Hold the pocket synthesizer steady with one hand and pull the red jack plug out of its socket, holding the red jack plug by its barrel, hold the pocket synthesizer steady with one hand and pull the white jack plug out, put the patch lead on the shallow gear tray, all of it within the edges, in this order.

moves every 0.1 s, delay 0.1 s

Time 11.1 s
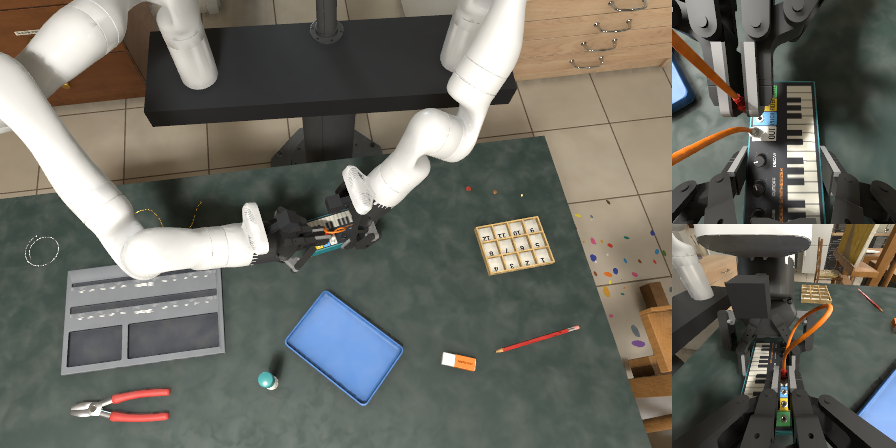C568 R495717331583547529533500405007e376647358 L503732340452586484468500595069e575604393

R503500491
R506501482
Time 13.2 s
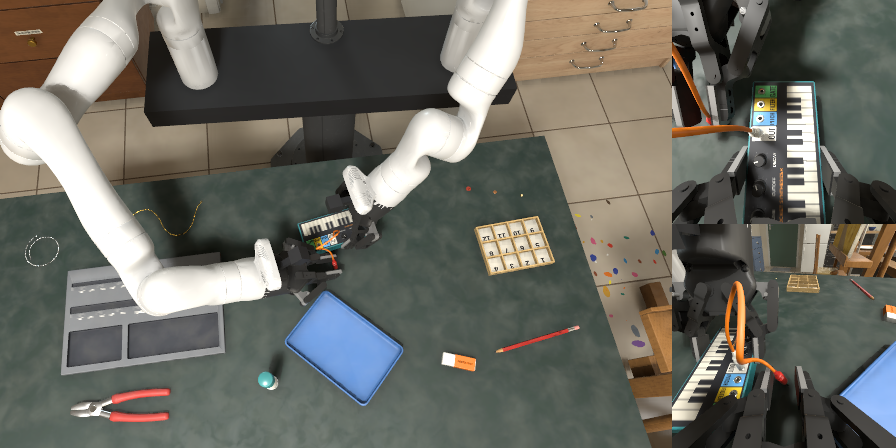C568 R499727319583547529533500406024e386659351 L503732340452586484468500595069e576604393

hold
hold
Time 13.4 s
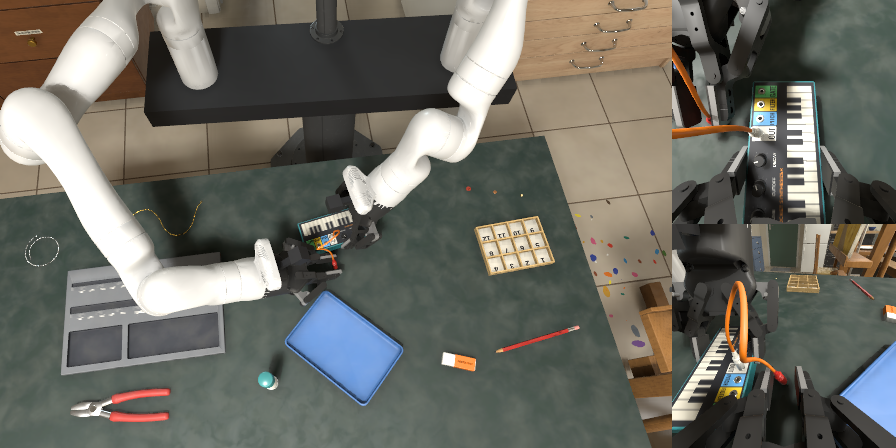C568 R499727319583547529533500406024e386659351 L503732340452586484468500595069e576604393

R498500500500501500500
R490497497500502500500
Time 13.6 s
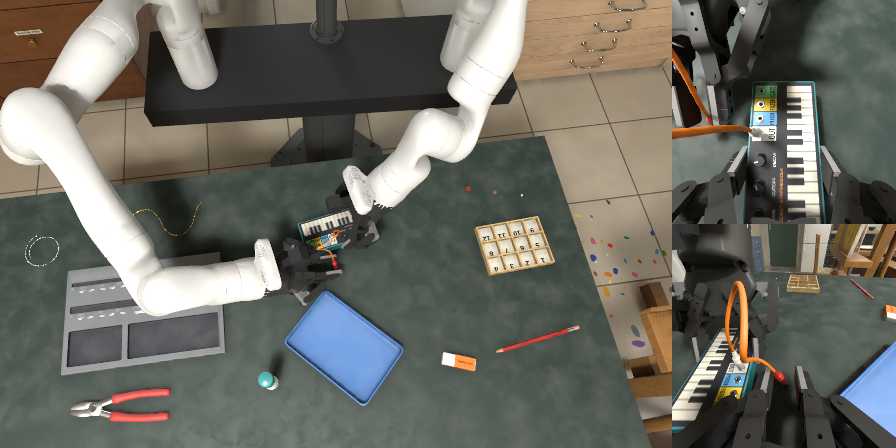C568 R499727319583547529532500405024e386659351 L503732340452586484468500595069e576604393

R480493495500504500493
R475490502499507500500
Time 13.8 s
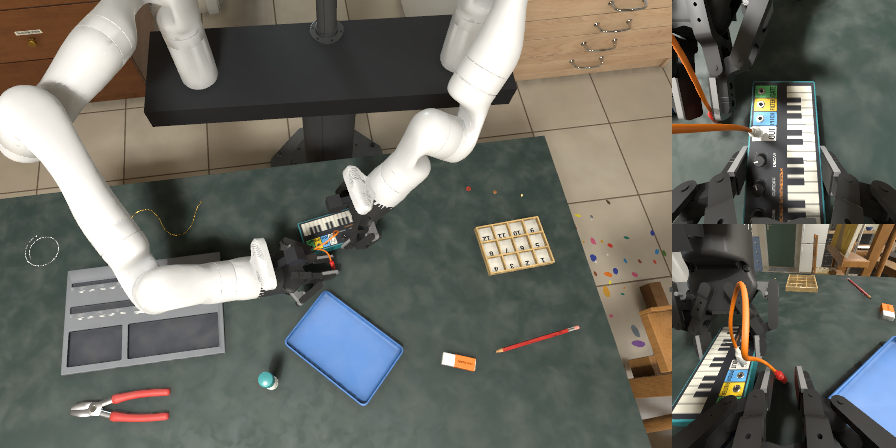C568 R495726318584547526529500404024e382657353 L503732340452586484468500595069e576604393

R477490515500510500500
R485491525500511500500
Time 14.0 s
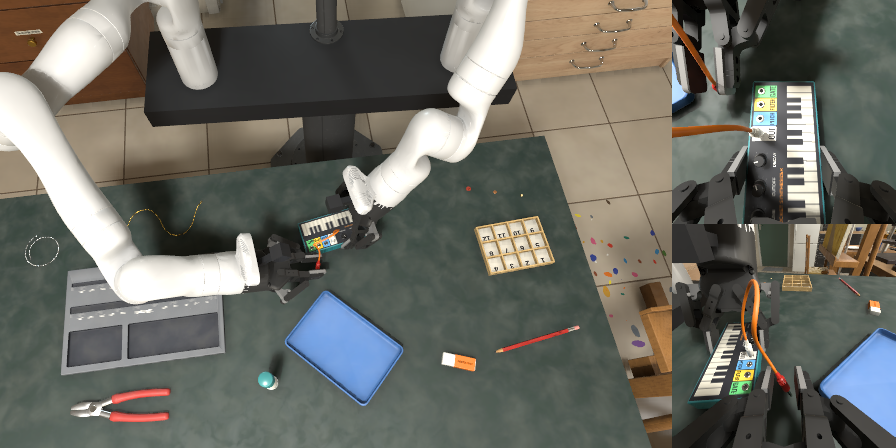C568 R490724321586547520522500403017e373652358 L503732340452586484468500595069e576604393

R492492529500511500500e468476526
R498493530500510500500e479476522
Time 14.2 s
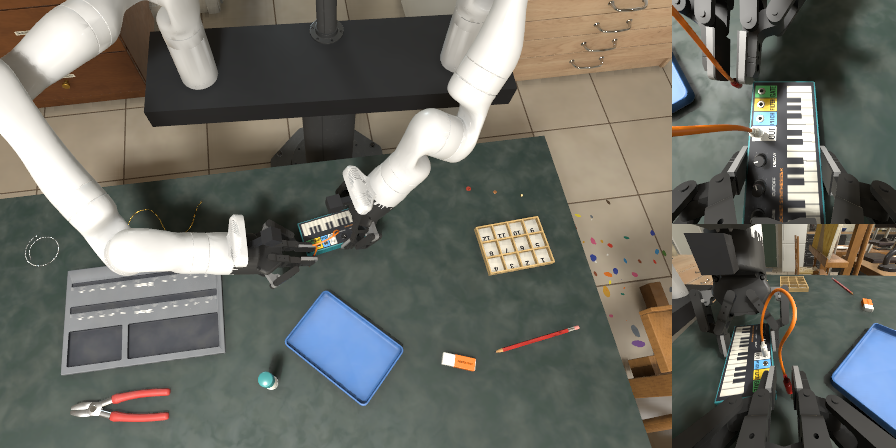C568 R488722325587547514516500401017e369649360 L503732340452586484468500595069e576604393

R508494521500507500500e493482512
R518497512500504500500e505492501
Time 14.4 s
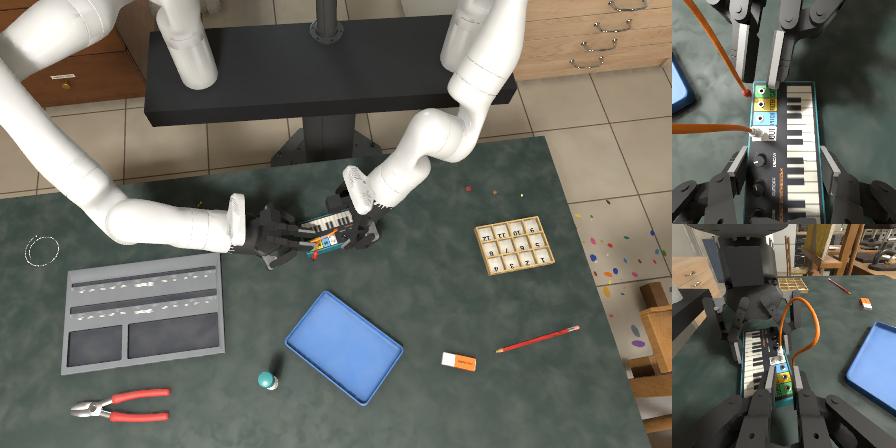C568 R488721331588547508509500400017e364644365 L503732340452586484468500595069e576604393

R521502504
R518506497
